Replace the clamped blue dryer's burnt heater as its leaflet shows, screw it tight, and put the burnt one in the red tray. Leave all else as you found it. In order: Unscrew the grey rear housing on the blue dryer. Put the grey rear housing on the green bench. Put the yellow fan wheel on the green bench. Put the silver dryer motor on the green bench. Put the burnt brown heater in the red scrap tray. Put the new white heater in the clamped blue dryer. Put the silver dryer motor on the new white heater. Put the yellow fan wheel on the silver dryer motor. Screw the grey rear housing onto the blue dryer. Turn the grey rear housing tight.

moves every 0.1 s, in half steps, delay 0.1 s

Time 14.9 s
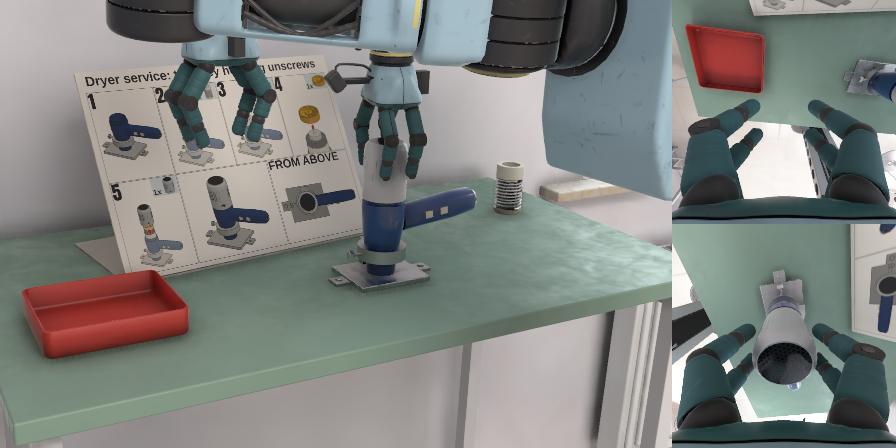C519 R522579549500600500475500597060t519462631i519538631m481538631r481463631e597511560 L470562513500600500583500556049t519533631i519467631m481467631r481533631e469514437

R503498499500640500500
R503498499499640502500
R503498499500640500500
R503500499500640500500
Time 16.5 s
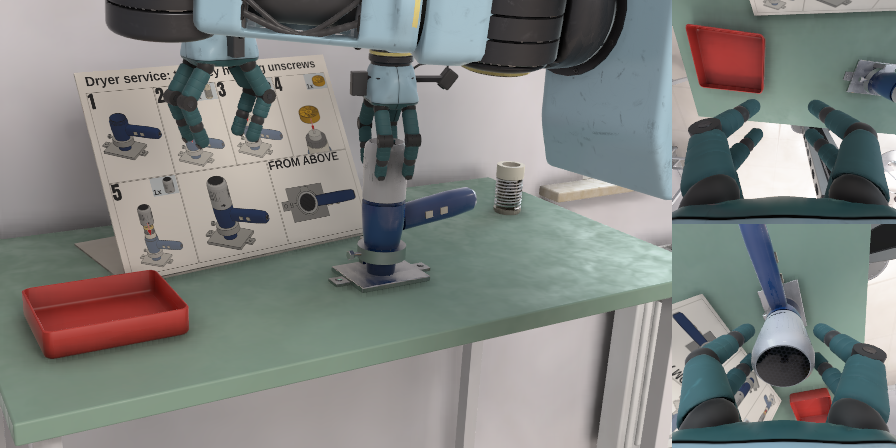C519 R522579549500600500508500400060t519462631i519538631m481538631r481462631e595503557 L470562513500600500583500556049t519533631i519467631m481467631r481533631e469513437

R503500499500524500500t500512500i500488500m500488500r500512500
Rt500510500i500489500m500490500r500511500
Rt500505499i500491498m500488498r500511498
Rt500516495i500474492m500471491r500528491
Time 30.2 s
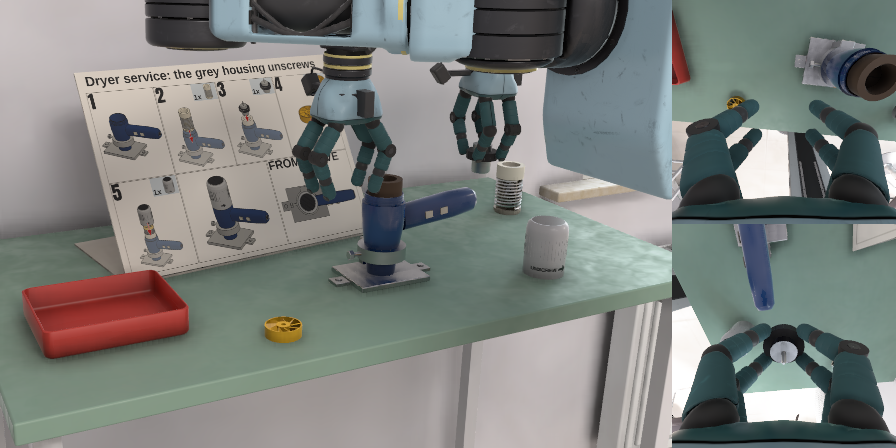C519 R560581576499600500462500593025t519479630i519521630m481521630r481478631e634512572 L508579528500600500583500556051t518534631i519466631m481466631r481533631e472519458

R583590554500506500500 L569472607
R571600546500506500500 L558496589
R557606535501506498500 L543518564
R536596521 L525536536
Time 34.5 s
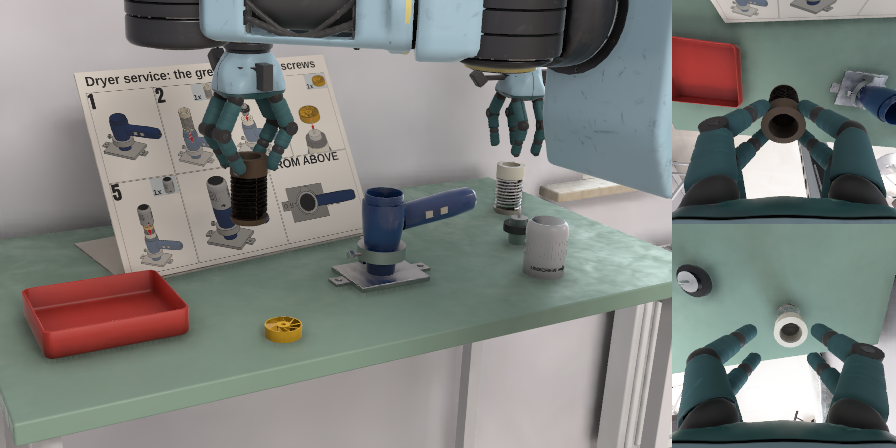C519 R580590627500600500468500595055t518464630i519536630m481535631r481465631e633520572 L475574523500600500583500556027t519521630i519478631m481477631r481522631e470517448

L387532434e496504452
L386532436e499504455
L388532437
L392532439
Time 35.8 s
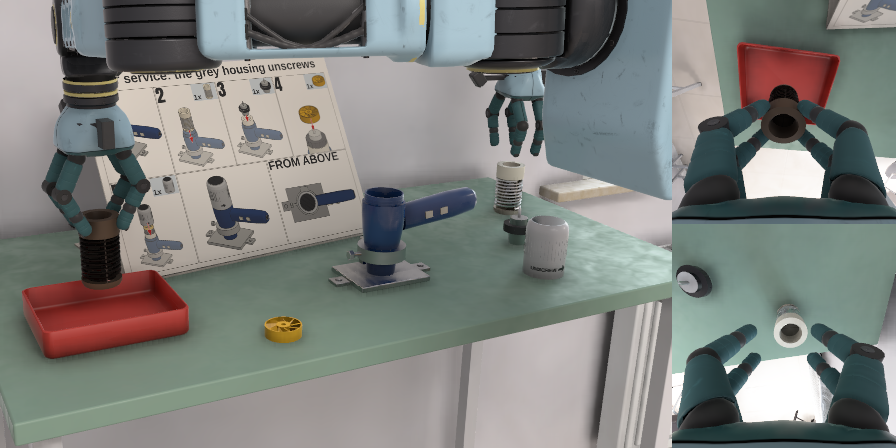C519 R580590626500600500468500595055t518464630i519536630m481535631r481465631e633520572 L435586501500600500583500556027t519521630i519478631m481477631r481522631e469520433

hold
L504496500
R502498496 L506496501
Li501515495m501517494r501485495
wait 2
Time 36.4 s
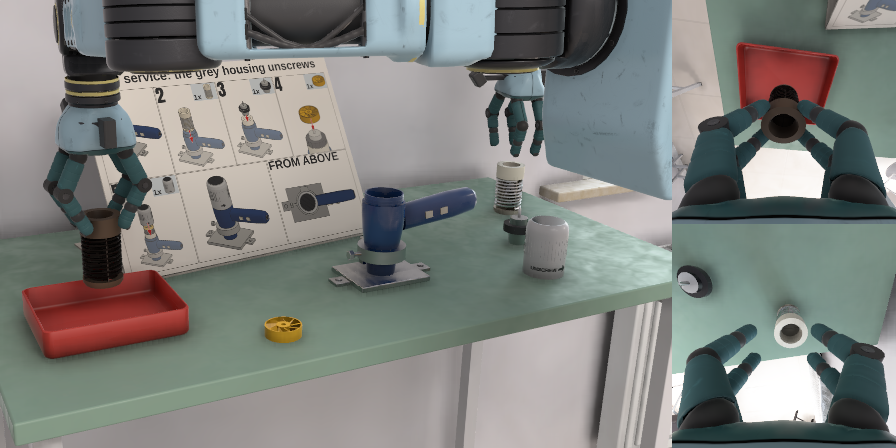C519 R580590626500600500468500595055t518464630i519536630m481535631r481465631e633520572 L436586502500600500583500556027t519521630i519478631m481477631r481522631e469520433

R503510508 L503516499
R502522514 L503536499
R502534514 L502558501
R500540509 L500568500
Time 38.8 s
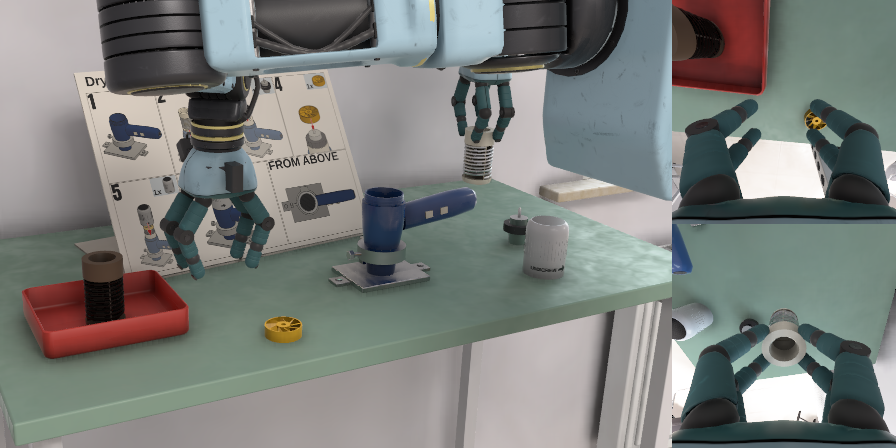C519 R560579601500600501468499595028t519478630i519522630m481522630r481478630e630512572 L473598500499600500583501556053t519535631i519465631m481465631r481535631e470523425

R425448395 L585544493
R426452393 L562532494
R424458392 L537518495
R423464391
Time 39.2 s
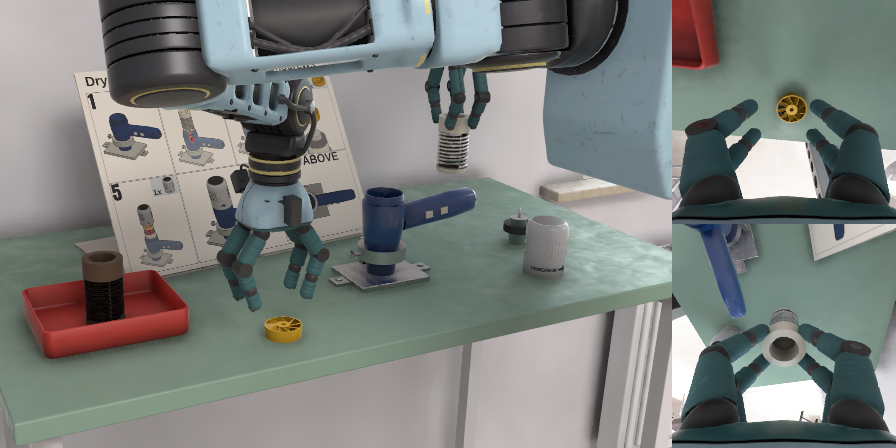C519 R547570584500600500468500595028t519478630i519522630m481522630r481478630e622507570 L488606499499600500583501556053t519535631i519465631m481465631r481535631e470526428

R422474389
R422482389
R424490392
R430494399
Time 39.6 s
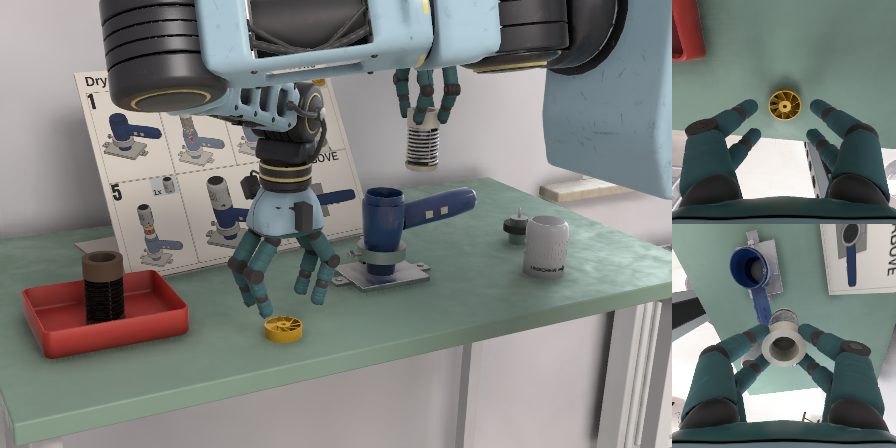C519 R533565565501600500468500595028t519478630i519522630m481522630r481478630e610505566 L490607498500600500583500556053t519535631i519465631m481465631r481535631e470526429

R444498417
R459500437
R477500463
hold
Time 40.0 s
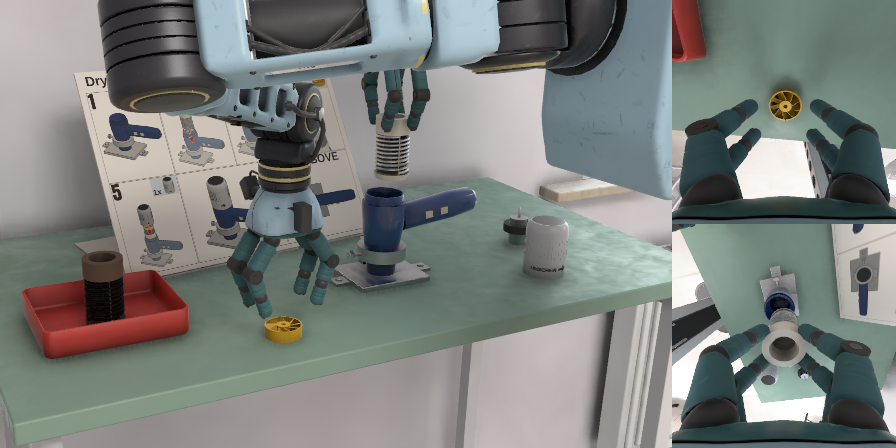C519 R523565551501600500468500595028t519478630i519522630m481522630r481478630e598505560 L490607498500600500583500556053t519535631i519465631m481465631r481535631e470526429

hold
hold
hold
hold
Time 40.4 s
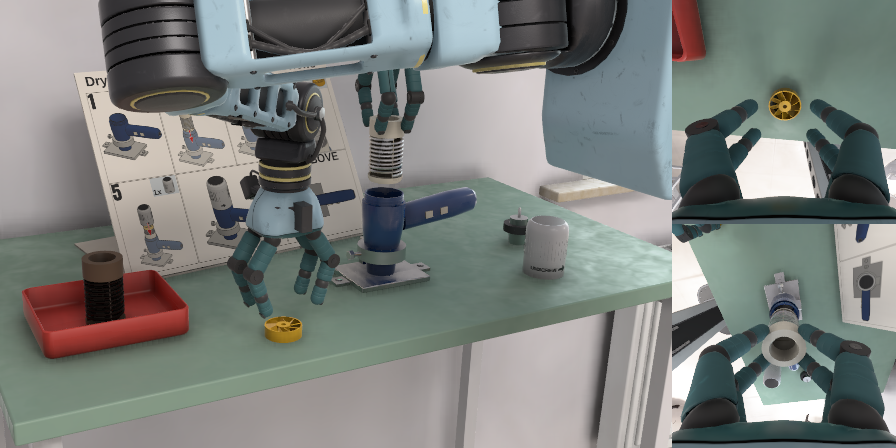C519 R521565548500600500468500595028t519478630i519522630m481522630r481478630e597505559 L490607498500600500583500556053t519535631i519465631m481465631r481535631e470526429

R503508499499500502500
R504518500
R504528500
R504532502
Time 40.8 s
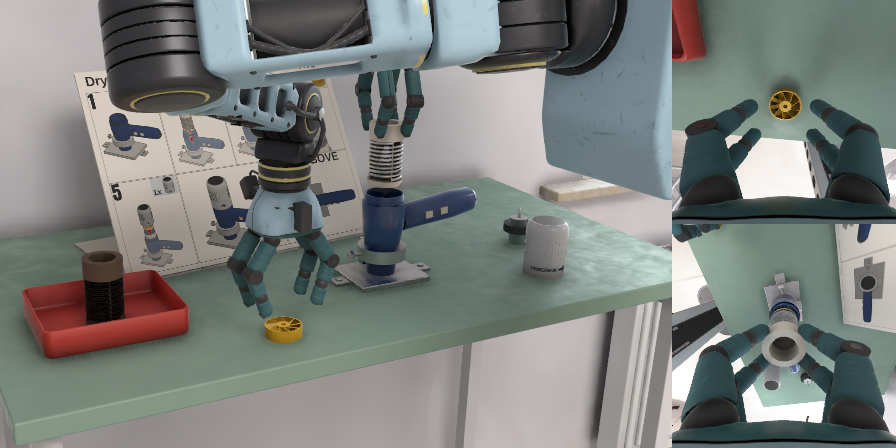C519 R521567548500600499468500595028t519478630i519522630m481522630r481478630e597506560 L490607498500600500583500556053t519535631i519465631m481465631r481535631e470526429

R504536502
R503542499
R503552499
R503560499
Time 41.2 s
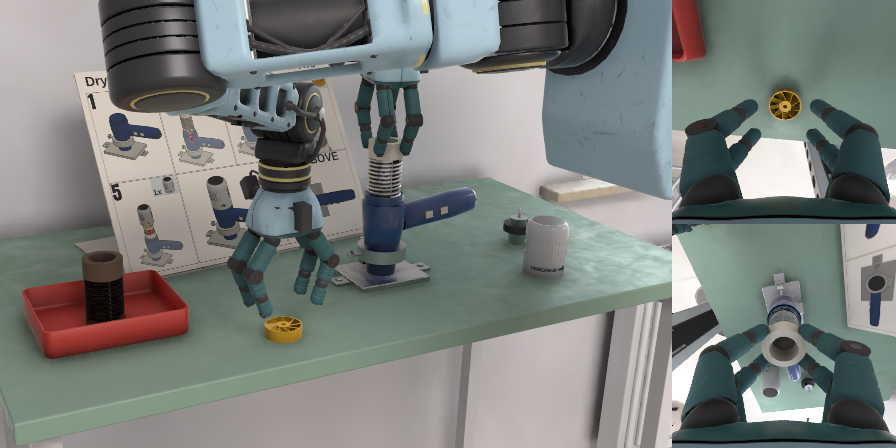C519 R521573549500600499468500595028t519478630i519522630m481522630r481478630e597509560 L490607498500600500583500556053t519535631i519465631m481465631r481535631e470526429

R504560500
R504552500
R503540499
R503528497
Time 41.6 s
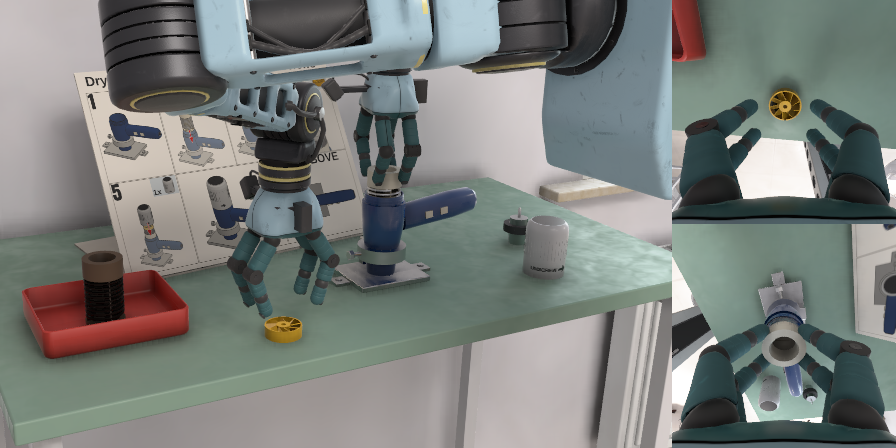C519 R521583549500600499468500595028t519478630i519522630m481522630r481478630e596513560 L490607498500600500583500556053t519535631i519465631m481465631r481535631e470526429

R503516497
hold
hold
hold
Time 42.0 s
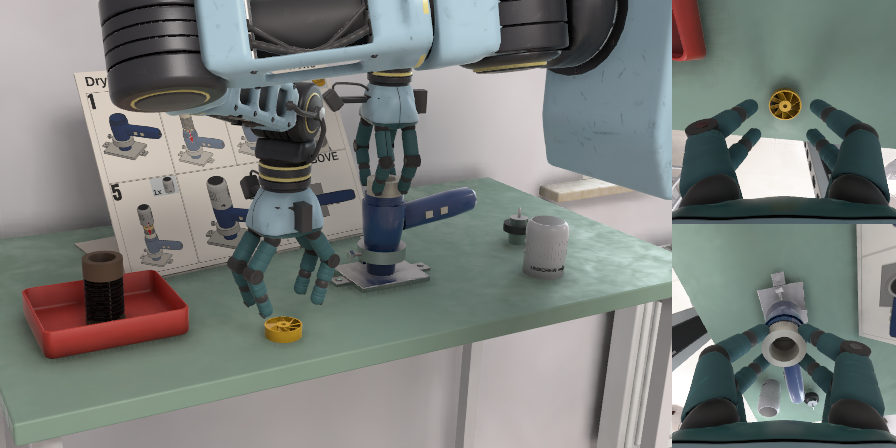C519 R521586548500600500468500595028t519478630i519522630m481522630r481478630e596515560 L490607498500600500583500556053t519535631i519465631m481465631r481535631e470526429

Rt500506499i500490498m500489497r500509498
Rt500502499i500497499m500496499r500503499
R504500500t500499500i500501500m500501500r500499500
R504498500
R503484499t500497500i500503500m500503500r500498500
R504466502t500496500i500504500m500504500r500496500e503476499
R513446506t500489500i500511500m500511500r500488500e511468505
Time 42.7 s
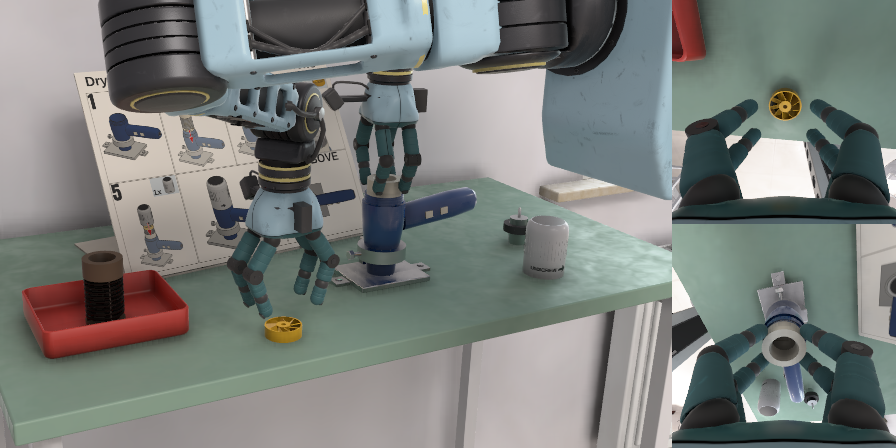C519 R521584549500600500468500595035t519474630i519525630m481526631r481475630e596514560 L490607498500600500583500556053t519535631i519465631m481465631r481535631e470526429

R526440514t500491501
R551454532i500508501r500492501
R576478551
R596500564
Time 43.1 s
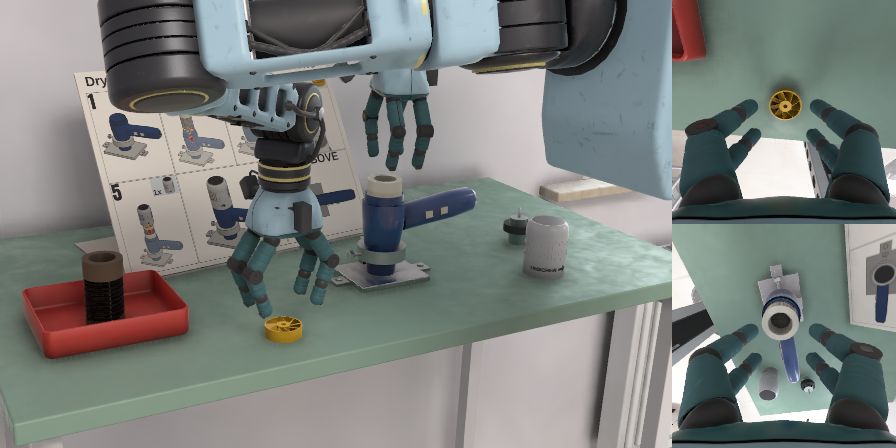C519 R526576552499600500468500595053t519466631i519534631m481534631r481465631e600510562 L490607498500600500583500556053t519535631i519465631m481465631r481535631e470526429

R606512571
R610520575m500500501
R610526575501500498500 L503498499
R611530574
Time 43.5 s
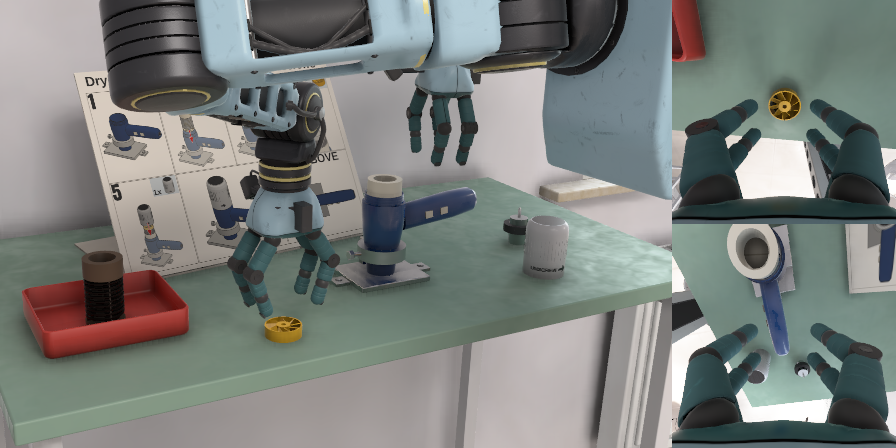C519 R543578564499600500468500595054t519465631i519536631m481535631r481464631e617509569 L490607498500600500583500556053t519535631i519465631m481465631r481535631e470526429

R611536574e598512512
R610542573e594514506
R604548570e583516501
R598556565e574518497
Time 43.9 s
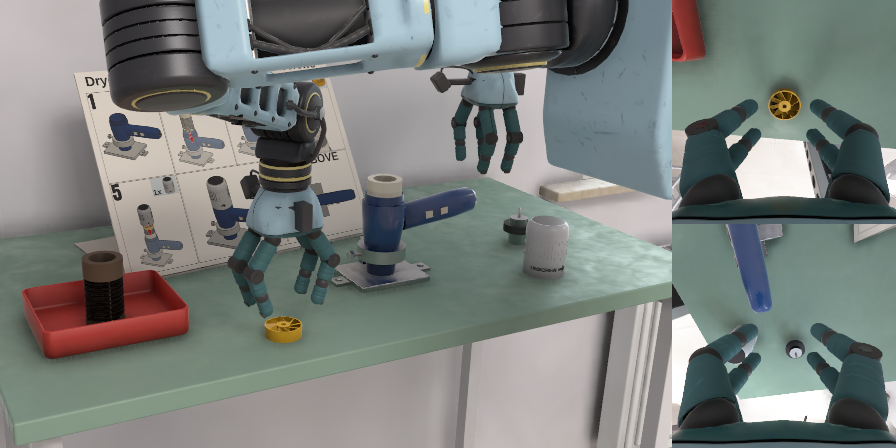C519 R563585578499600500468500595054t519465631i519536631m481535631r481464631e638512572 L490607498500600500583500556053t519535631i519465631m481465631r481535631e470526429

R588560556e564524495
R569554545e546524495
R549542532e526518497
R529524518
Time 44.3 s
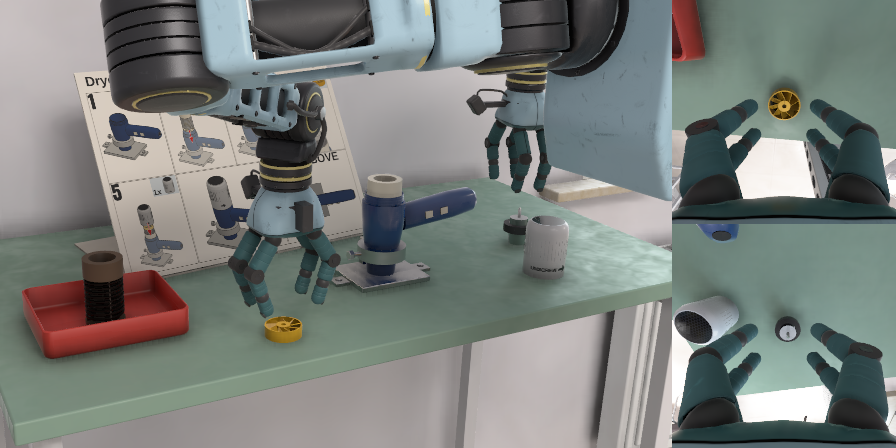C519 R575594586499600500468500595054t519465631i519536631m481535631r481464631e646515571 L490607498500600500583500556053t519535631i519465631m481465631r481535631e470526429

R515512507
hold
hold
hold
R501510498
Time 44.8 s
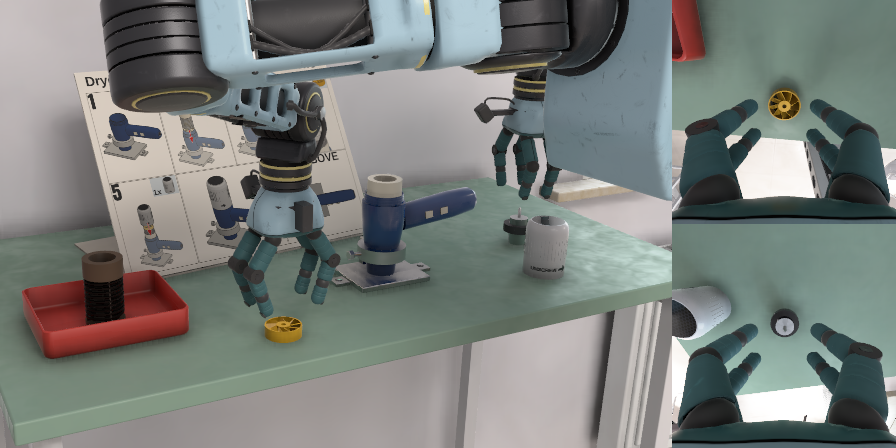C519 R577596588500600500468500595054t519465631i519536631m481535631r481464631e648516571 L490607498500600500583500556053t519535631i519465631m481465631r481535631e470526429

R498524499
R498540499
R500548500
R501550498
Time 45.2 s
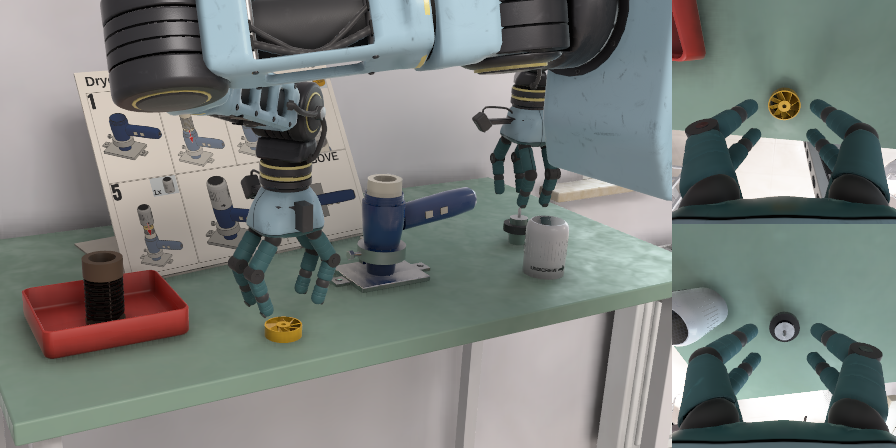C519 R577601588500600500468500595054t519465631i519536631m481535631r481464631e647517571 L490607498500600500583500556053t519535631i519465631m481465631r481535631e470526429

R503550499
R501546498
R503540497t500506500i500494500m500494500r500506500
R501526498t500512500i500488500m500488500r500512500
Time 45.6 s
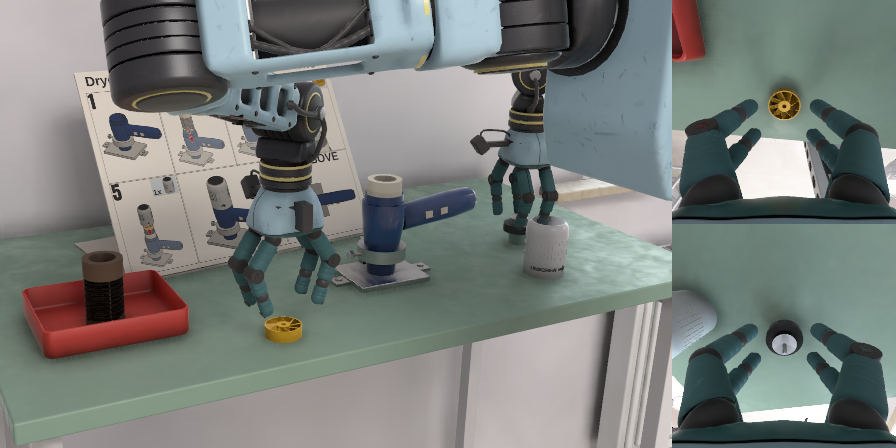C519 R577609588500600500468500595054t519465631i519536631m481535631r481465631e645521572 L490607498500600500583500556053t519535631i519465631m481465631r481535631e470526429

Rt500512500i500488500m500488500r500512500
R501504498t500512500i500488500m500487500r500513500
Rt500502499i500497499m500496499r500504499
Rt500505498i500492497m500491497r500508497
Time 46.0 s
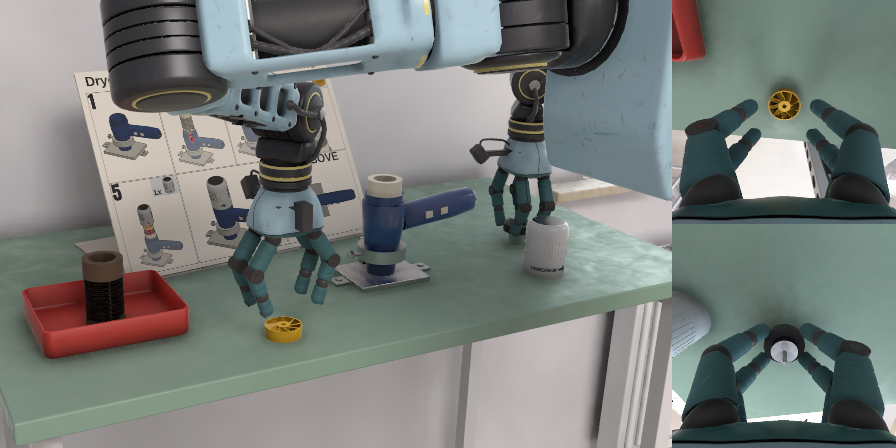C519 R577612588500600500468500595029t519478631i519523631m481523632r481477632e644523572 L490607498500600500583500556053t519535631i519465631m481465631r481535631e470526429

R501496498t500508497i500487496m500486495r500513496
R501480498t500510497i500484495m500483494r500515495
R499458497i500486496
R487426490m500485495
R473404478
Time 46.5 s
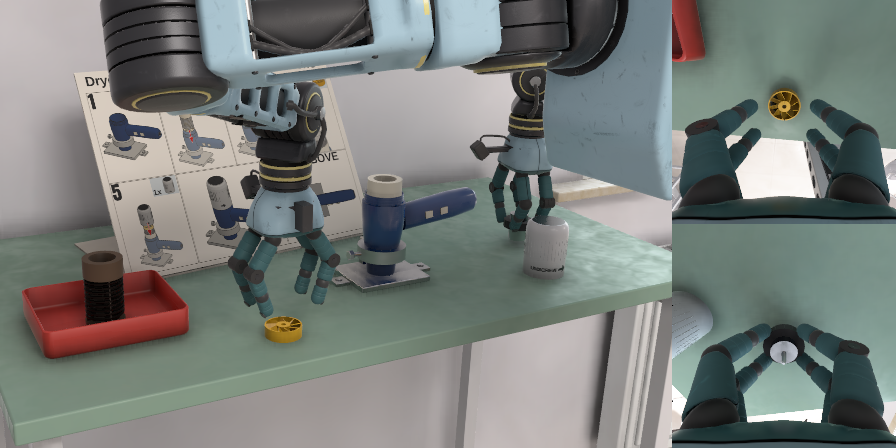C519 R577609588499600500468500595026t519479630i519521630m481521631r481479631e645522571 L490607498500600500583500556053t519535631i519465631m481465631r481535631e470526429

R451392462
R435392450e456454504
R430400447
R430410447
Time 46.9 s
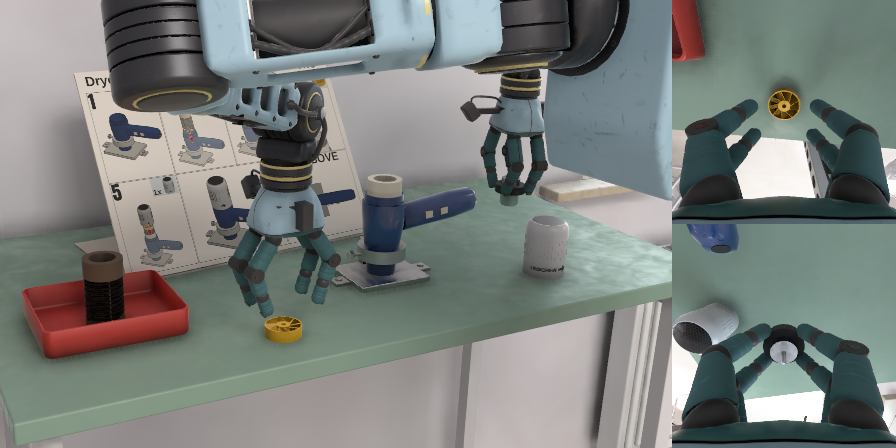C519 R570593583499600500468499595026t519479630i519521630m481521631r481479631e643515572 L490607498500600500583500556053t519535631i519465631m481465631r481535631e470526429

R428426447
R423440442
R411450435
R400458425
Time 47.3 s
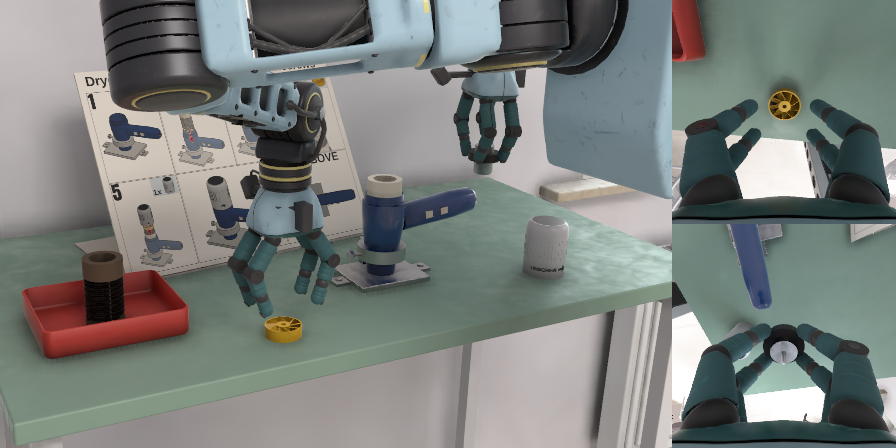C519 R555579573500600500468500595026t519479630i519521630m481521631r481479631e629509571 L490607498500600500583500556053t519535631i519465631m481465631r481535631e470526429

R389464420500500500500
R387470417e384486466
R388478417
R395486423
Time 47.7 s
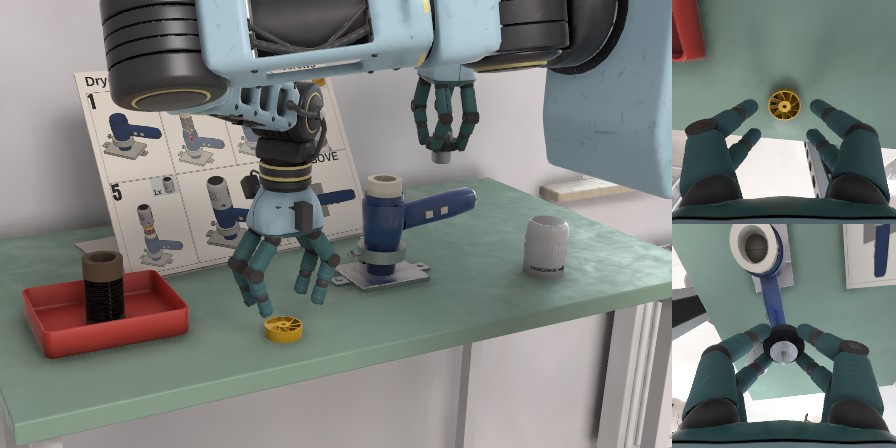C519 R537573560501600500468500595026t519479630i519521630m481521631r481479631e610507566 L490607498500600500583500556053t519535631i519465631m481465631r481535631e470526429

R415492436
R439496452
R466498473
R486500487
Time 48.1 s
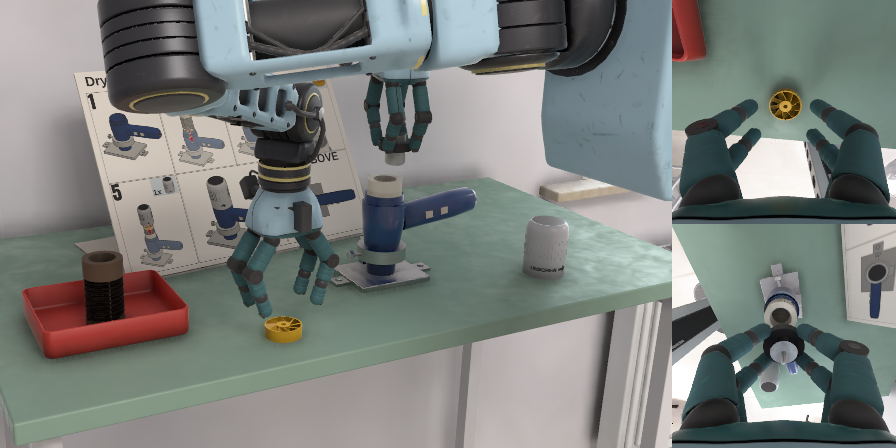C519 R522572549501600500468500595026t519479630i519521630m481521631r481479631e597507560 L490607498500600500583500556053t519535631i519465631m481465631r481535631e470526429

R499500497
hold
hold
hold
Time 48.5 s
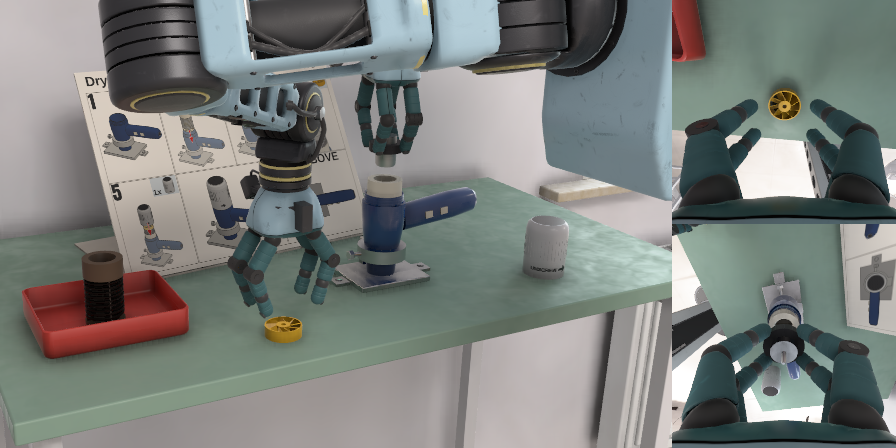C519 R521572549500600500468500595026t519479630i519521630m481521631r481479631e597508559 L490607498500600500583500556053t519535631i519465631m481465631r481535631e470526429

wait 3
R504498500
hold
hold
R504508500
R504518500
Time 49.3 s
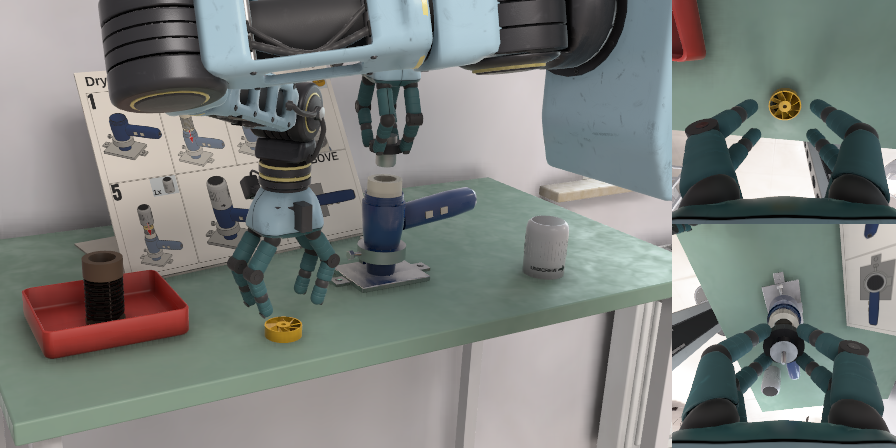C519 R521572549500600500468500595026t519479630i519521630m481521631r481479631e597508560 L490607498500600500583500556053t519535631i519465631m481465631r481535631e470526429

R504528500
R503532499
R503532499
R503530499
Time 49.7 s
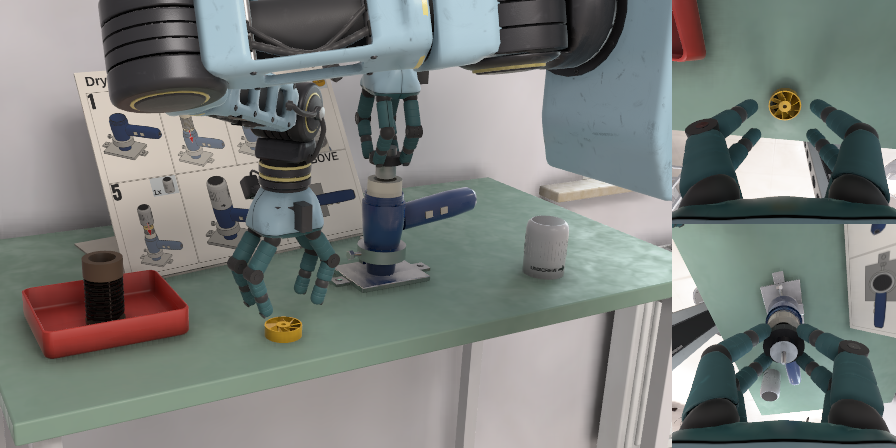C519 R521577549500600500468500595026t519479630i519521630m481521631r481479631e596510560 L490607498500600500583500556053t519535631i519465631m481465631r481535631e470526429

R503528499
R503524499
hold
hold
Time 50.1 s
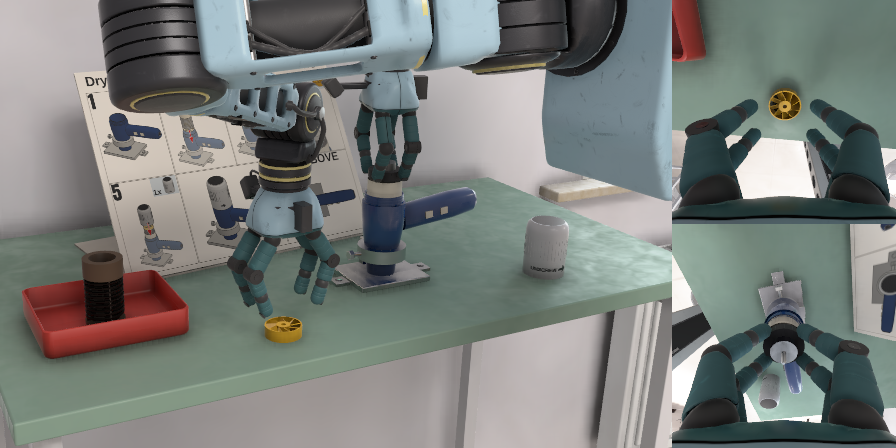C519 R521581549500600500468500595026t519479630i519521630m481521631r481479631e596512560 L490607498500600500583500556053t519535631i519465631m481465631r481535631e470526429

hold
Rt500505499i500494498m500493498r500507498 L502508501
Rt500499500i500499500m500499500r500499500 L501520503
Rt500498500i500502500m500502500r500498500 L501532503
R504498500t500499500i500501500m500501500r500499500 L503540503
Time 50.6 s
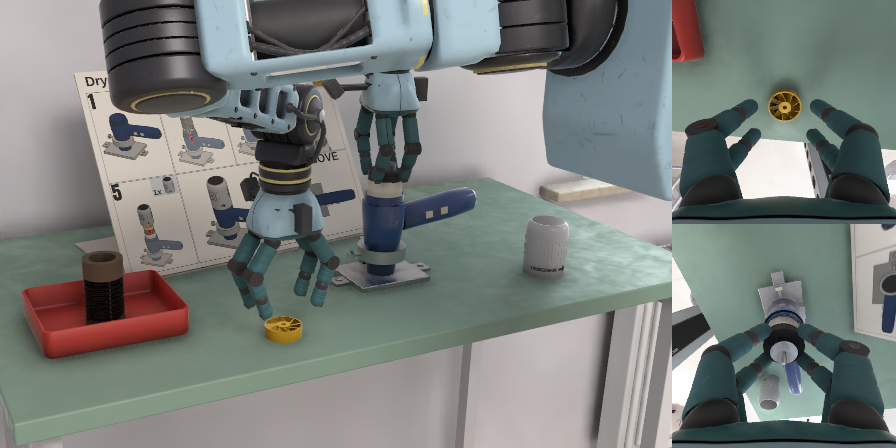C519 R521582549500600500468500595027t519479630i519522630m481522631r481478631e596512560 L490608498500600500583500556053t519535631i519465631m481465631r481535631e470527429

R504482500t500498500i500502500m500502500r500498500 L504540502
R504462500t500496500i500504500m500504500r500496500 L502534501t500494500i500506500m500506500r500494500
R505438498500498500500t499481500i500519500m500519500r500481500 L503522499t500488500i500512500m500512500r500488500
R510424498500494500500t499479500i500521500m500521500r500479500 Lt500488500i500512500m500512500r500488500
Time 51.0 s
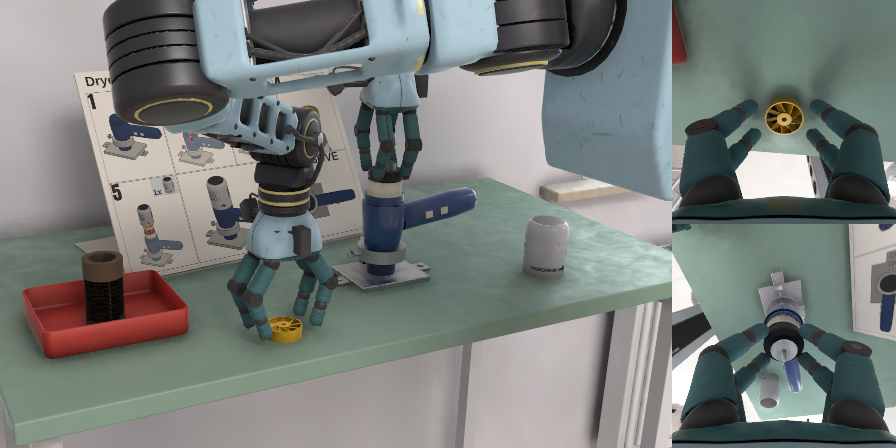C519 R521579549500600500468500595032t519476630i519524631m481524631r481475631e596511560 L490615499500600500583500556052t519534631i519466631m481466631r481534631e470529432

R526428501500492500500t499484500i500516500m500516500r500484500 Lt500487500i500512500m500512500r500488500
R548444505500492500500 Lt500494500i500505500m500505500r500495500
R581472511500492500500 Lt500495500i500505500m500505500r500495500
R608496515498492499500 L504496500t500497499i500504499m500504499r500496499
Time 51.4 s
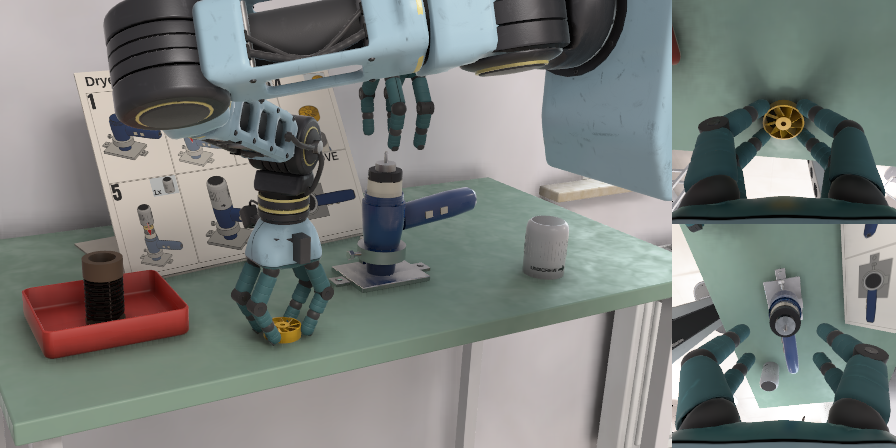C519 R525568549500600500465500594070t518457631i519543631m481543631r481457631e600506562 L489617499500600500583500556026t519520632i519478631m481478631r481522631e470530432

R625520516498490499500e609494542 L504482500t500493497i500511497m500511497r500490497
R629536516499490497500e611504536 L505464503t499489495i500516494m500517494r500484494
R628550515499492497500e606512527 L510434511t499489496i500517494m500518494r500484494
R624560513499492497500 L517412525r500486495
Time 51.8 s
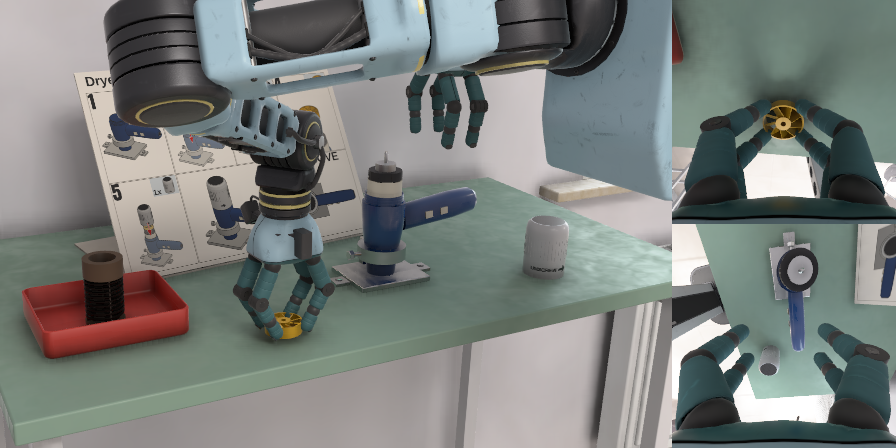C519 R543569552499600500460499592071t518456631i519543631m481543631r481457631e618504569 L490614499500600500583500556022t519518631i519480631m481479631r481520631e470529431

R624566513499492497500 L530402545m500516494
R621568514499492497500 L541400563
R617568514499492497500 L550402574
R609566513498492499500 L554404578
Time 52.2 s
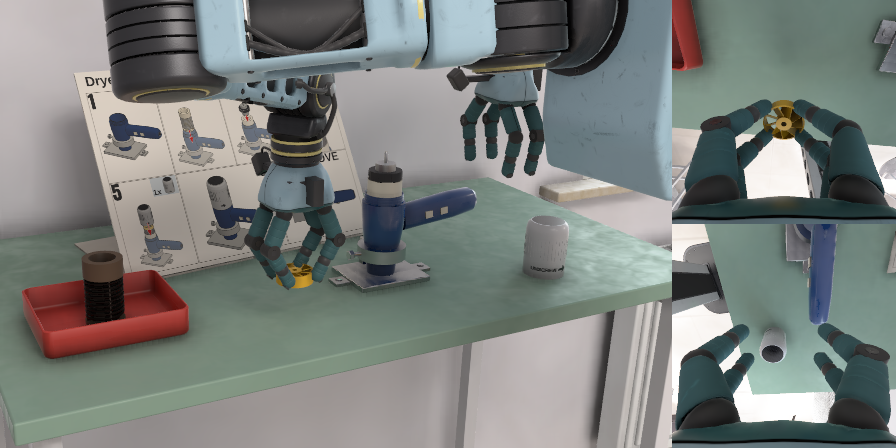C519 R563580554499600501456499590071t518456631i519543631m481543631r481457631e636508572 L494599505500600500583500556020t519517630i519480631m481480631r481519631e469525435

R587556507498492499500 L554404578e507472589
R562542504500492500500 L552404577e514466594
R535524501501494498500 L551404576
L550408574
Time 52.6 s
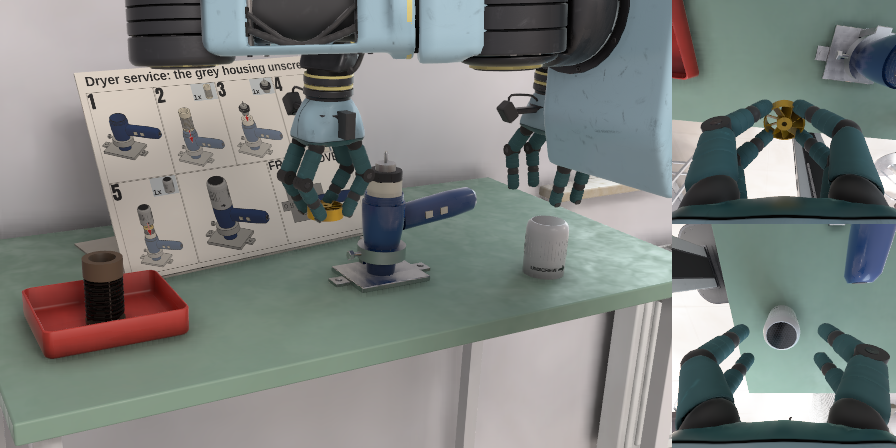C519 R579590557499600500451500587071t518456631i519543631m481543631r481456631e651513570 L502583519500600500583500556019t519516630i519480631m481481630r481520631e470521450

L547420566
R501500498 L540436556
L536460550
L536478550
